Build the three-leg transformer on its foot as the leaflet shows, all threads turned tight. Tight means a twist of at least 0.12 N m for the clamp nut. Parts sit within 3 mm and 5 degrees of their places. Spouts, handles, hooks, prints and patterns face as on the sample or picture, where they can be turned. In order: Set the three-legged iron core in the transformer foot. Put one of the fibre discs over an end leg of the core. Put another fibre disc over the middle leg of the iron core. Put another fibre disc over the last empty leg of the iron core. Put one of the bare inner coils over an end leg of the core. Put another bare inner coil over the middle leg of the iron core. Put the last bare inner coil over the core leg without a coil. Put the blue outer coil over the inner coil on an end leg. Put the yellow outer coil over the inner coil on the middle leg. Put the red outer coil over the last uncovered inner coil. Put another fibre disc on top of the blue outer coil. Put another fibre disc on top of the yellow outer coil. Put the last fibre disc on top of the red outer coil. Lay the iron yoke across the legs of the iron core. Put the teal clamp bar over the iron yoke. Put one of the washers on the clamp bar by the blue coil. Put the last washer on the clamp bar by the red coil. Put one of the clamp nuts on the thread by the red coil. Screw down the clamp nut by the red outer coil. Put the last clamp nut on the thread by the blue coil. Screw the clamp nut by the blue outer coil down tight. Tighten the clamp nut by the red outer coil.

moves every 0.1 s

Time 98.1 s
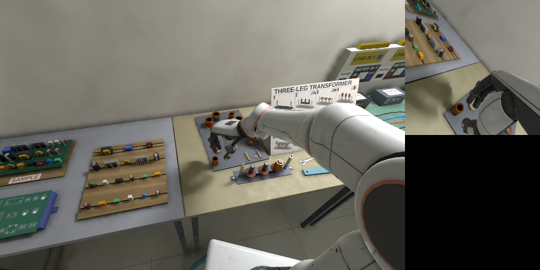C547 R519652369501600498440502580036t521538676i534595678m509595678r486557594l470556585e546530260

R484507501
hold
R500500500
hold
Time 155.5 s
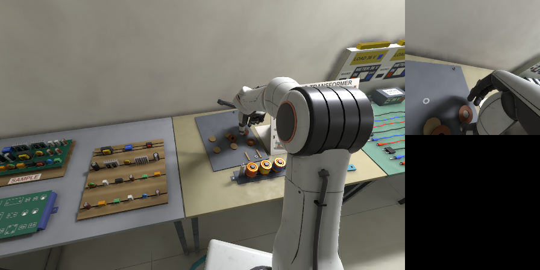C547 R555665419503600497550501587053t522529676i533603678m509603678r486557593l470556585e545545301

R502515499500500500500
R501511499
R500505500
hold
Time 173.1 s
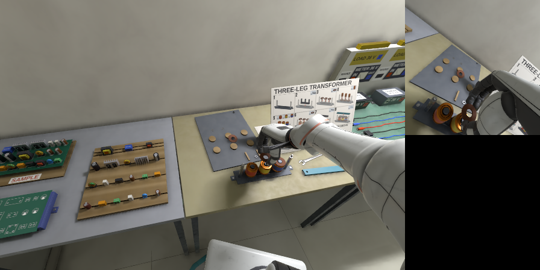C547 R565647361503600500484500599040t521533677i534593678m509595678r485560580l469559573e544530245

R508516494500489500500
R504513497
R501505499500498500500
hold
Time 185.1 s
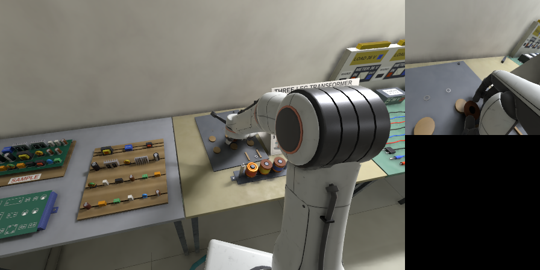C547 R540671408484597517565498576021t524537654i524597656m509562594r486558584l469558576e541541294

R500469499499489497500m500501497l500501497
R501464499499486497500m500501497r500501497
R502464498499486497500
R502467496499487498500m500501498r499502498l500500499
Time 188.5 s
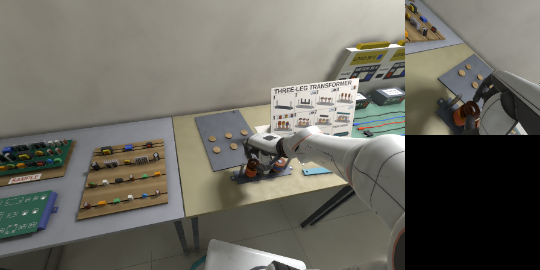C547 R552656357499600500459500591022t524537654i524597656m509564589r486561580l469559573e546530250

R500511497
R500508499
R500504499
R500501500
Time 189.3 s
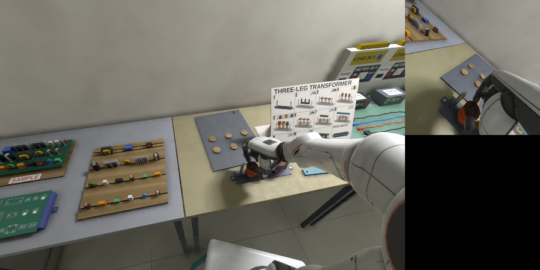C547 R552659356497600500459499591022t524537654i524597656m509564589r486561580l469559573e547530254

Rt500499500i500501500
Rt500498500i500502500
Rt500497500i500503500
Rt499496500i499504500m500499502r500499502l500499502
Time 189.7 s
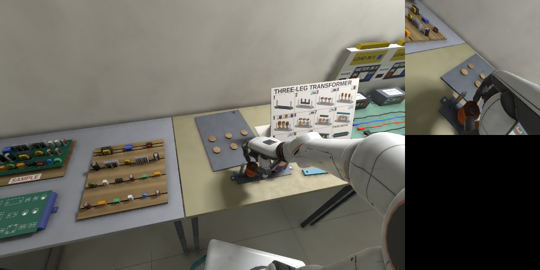C547 R552659356497600500459499591025t524535654i524599656m509564589r486561580l469559573e547530254

Rm500499508r500496504l500500504
Rm500497511r500498508l500499505
Rt500499500m500498510r500499506l502496505
Rm500500508r500500504l502497505
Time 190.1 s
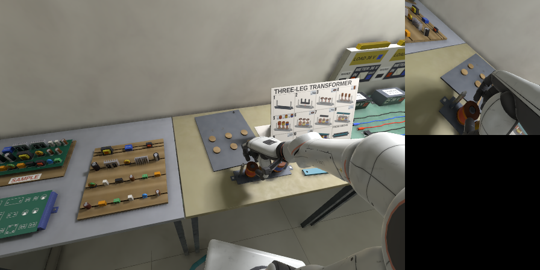C547 R552659356497600500459499591028t523532654i523602657m509561600r486558587l469557578e547530254

Rr500500503l501500504
Rm500501503r500500503l500501504
Rr500500503l500500503
Rm500500501r500500503
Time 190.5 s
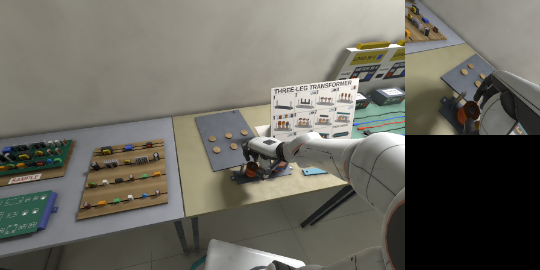C547 R552659356497600500459499591029t523532654i523602657m509562605r486558591l469556583e547530254

Rr500500503l501499502
R500499499l501500501
R500496499e500497499
R500490499e500490500
R501483500e500483500
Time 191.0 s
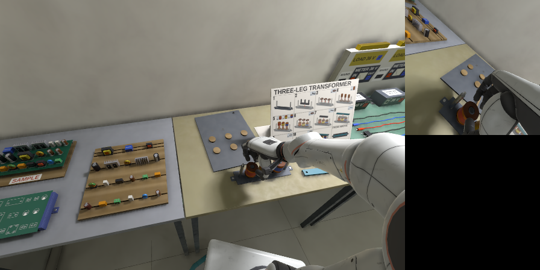C547 R552659356497600500459499591029t523532654i523602657m509562605r486558593l470556585e547530253

R501478500e500480499
R500473500e499479496
R500474499e499479496
R500477499e500479499
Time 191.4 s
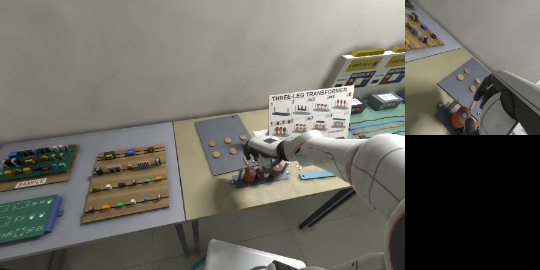C547 R552657356497600500459498591029t523532654i523602657m509562605r486558593l470556585e546530252

R500480500e500479501
R500480500e500480501
R500481500e500480501
R501481499e500480501
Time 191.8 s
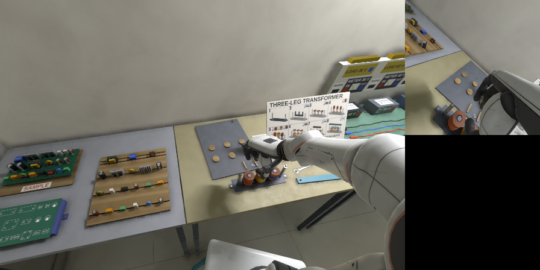C547 R552658356497600500459499591029t523532654i523602657m509562605r486558593l470556585e546530252

R501481499e500480501
R500479499e500480500
R500479500e500479500
R500479500e500479500
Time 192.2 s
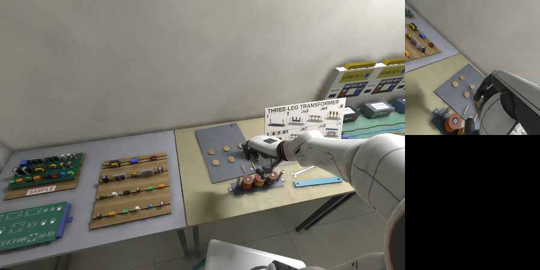C547 R552658356497600500459499591029t523532654i523602657m509562605r486558593l470556585e546530252

R500480500e500479501
R500483499e501479503
R501489499e502483505
hold
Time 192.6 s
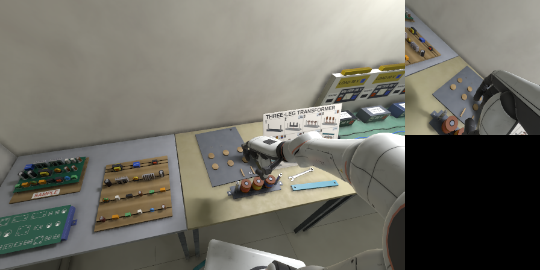C547 R552659356497600500459499591029t523532654i523602657m509562605r486558593l470556585e547530253

hold
hold
hold
hold
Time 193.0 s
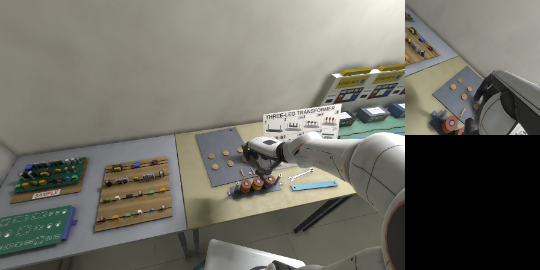C547 R552660356497600500459499591029t523532654i523602657m509562605r486558593l470556585e547530253

R500499500t500500501i500500501
Rt500496507i500507509m499500509
Rt500482519i502523520m498509536
Rt503464520i506538519m498544563
Rt502459512i506537509m499577560
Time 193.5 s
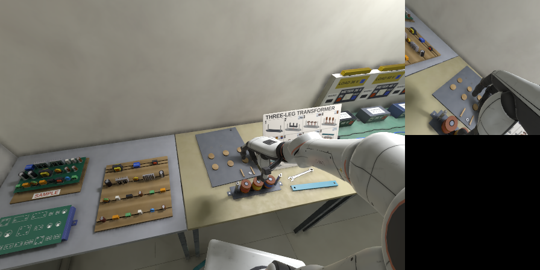C547 R552659356497600500459499591084t525505676i526635678m505585659r486558593l470556585e547530253

Rt499473503i508518502m500569535
Rt496489499i506506499m504540507
Rt497496499i504502499m502519499
hold
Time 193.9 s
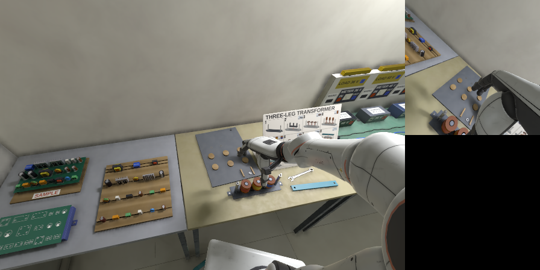C547 R552659356497600500459499591136t522486675i533647677m509645678r486558593l470556585e547530253

hold
Ri500501500
hold
hold
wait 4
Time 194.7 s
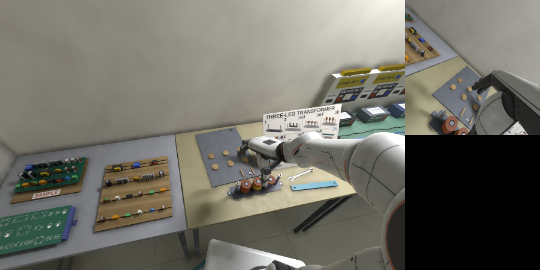C547 R552659356497600500459499591136t522484675i534649677m509649678r486558593l470556585e547530253

R501492503499501499500t500510501i500491501m500494500
R501484508496502498500t500516501i500485501m500489500
R501475513494503497500t500516501i500486501m500487500
R501469516492503496500t499513500i500488500m500487500
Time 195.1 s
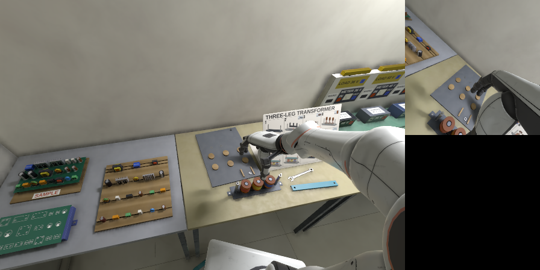C547 R552654359499600495461505592116t522499676i533635678m509639678r486558593l470556585e546530252

R502465518492504496500t499513500i500488500m500487500
R502466518492504496500t500514500i500489500m500488500
R502473514494503496500t500514500i500488500m500488500
R502482509496502497500t500511500i500488500m500488500
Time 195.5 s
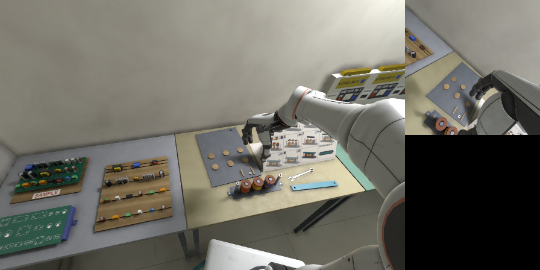C547 R553640366505598483467517593085t521515677i533621678m508623678r486558593l470556585e547530255

R501491504498501499500t500510500i500488500m500488500
Rt500509500i500488500m501488500
Rt500508500i500488500m501488500
Rt500508500i500488500m500488500
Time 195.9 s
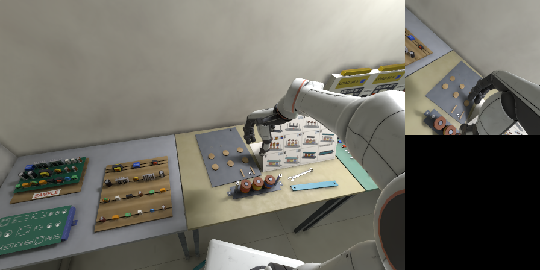C547 R553638367506598481468519593058t521527677i533605678m509608678r486558593l470556585e547530256

Rt500509500i500488500m500488500
Rt500509500i500494500m500488500
Rt500510500i500494500m500495500
Rt500503500m500495500
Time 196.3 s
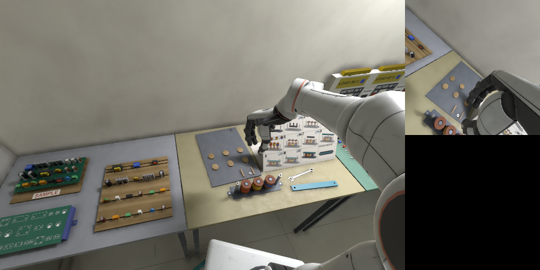C547 R553638367506598482468519593035t521537677i533594678m509594678r486558593l470556585e547530256

Rt500503500
Rm500499500
Rt500501500m500499500 B501499501
Rt500502500i500499500 B503493502
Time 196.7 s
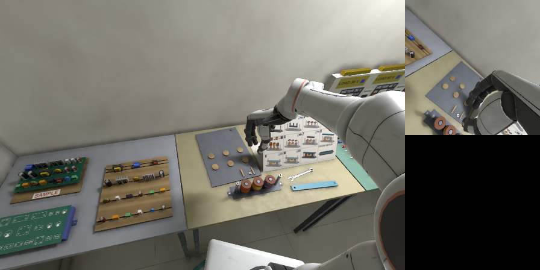C547 R554638367506598482468519593030t521540677i533591678m509592678r486558593l470556585e547530256

Rt500505499i500497499m500497499r500500498l500500498 B506485504
Rt500501500i500499500m500499500r500499500l500499500 B509477507
Rt500501500i500501500l500500501 B513469510
Rt500499500l500500501 B516461513
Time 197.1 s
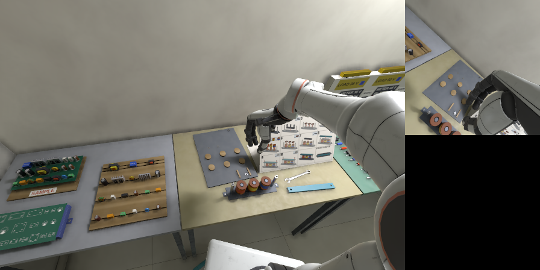C547 R554638367506598482468519593027t521542676i533590678m509590678r486557593l470555584e548530256

Ri500501500m500501500r500500501 B519455515
B521450517
B523445518
B525441519
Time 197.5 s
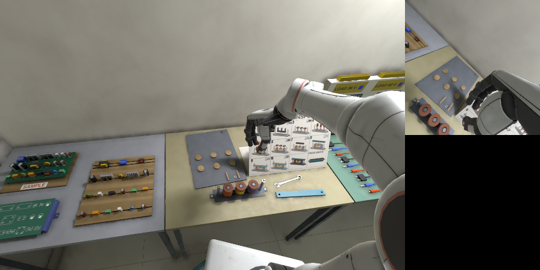C547 R554638367506598482468519593028t521542676i533591678m509591678r486557594l469555585e547530256

B526439520
B527437521
B527435521
B527435521
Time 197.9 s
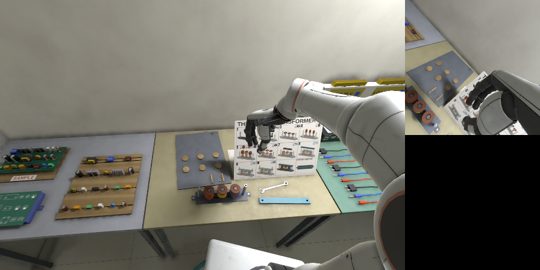C547 R553638367506598482468519593028t521542676i533591678m509591678r486557594l469555585e547530256

B527437521
B526439520
B525443519
B523447518
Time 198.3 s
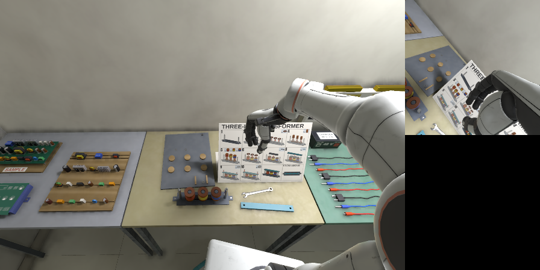C547 R553638367506598482468519593028t521542676i533591678m509591678r486557594l469555585e547530256

B520452516
B517458513
B514465511
B512473509
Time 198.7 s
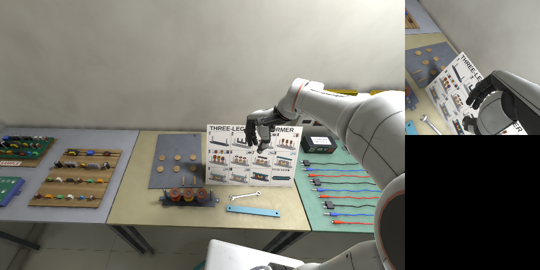C547 R553638367506598482468519593028t521542676i533591678m509591678r486557594l469555585e546530256

B508481507
B505488504
hold
hold
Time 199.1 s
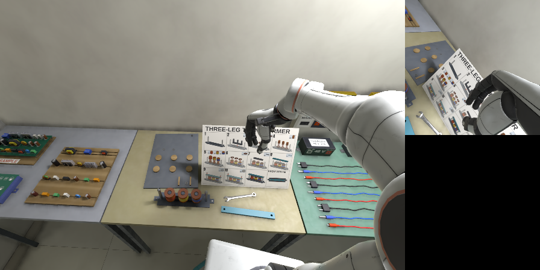C547 R553638367505598482468519593028t521542676i533591678m509591678r486557594l469555585e546530256

hold
hold
hold
R504491504
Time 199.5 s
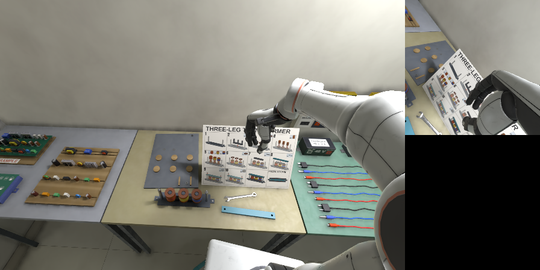C547 R553638367506598482468519593028t521542676i533591678m509591678r486557594l469555585e547530256

R508483511
R516481524
R522485536
R525490544
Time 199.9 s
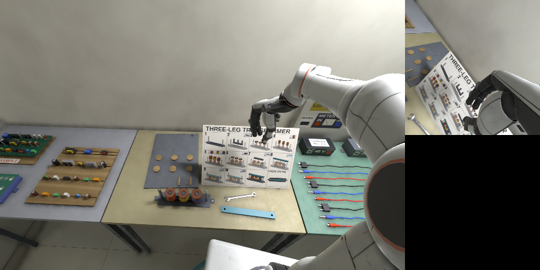C547 R559631377506598482468519593028t521542676i533591678m509591678r486557594l469555585e549530264

R525495546
R523500547
R521504548
R519509548
